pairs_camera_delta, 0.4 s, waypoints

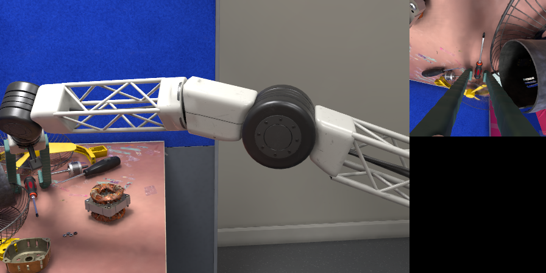R -486 124 1300, -29 43 85, -91 15 -38, 46. Camera 1363, 0 -93 -36

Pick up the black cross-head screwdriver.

position x=+0 y=+2 z=+2 rotation rx=+0.1 ry=+0.0 rz=+0.1 grip=-46
